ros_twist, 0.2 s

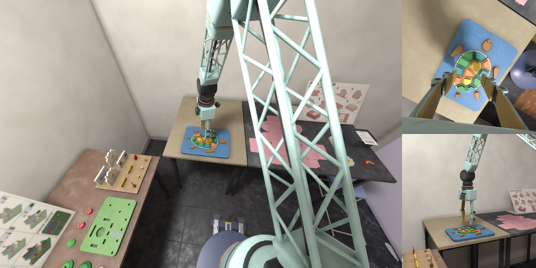R 695 280 864, 1 0 -100, -93 -38 -1, 81. Base. Camera 57 220 1582, 65 9 -76, 14 -99 0

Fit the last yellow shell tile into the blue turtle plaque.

twist: {linear: {x: 0.064, y: -0.210, z: 0.203}, angular: {x: 0.01, y: 0.01, z: 0.01}}
gripper: {position: 0.115}
cmd_vel: {linear: {x: 0.000, y: 0.000}, angular: {z: 0.00}}
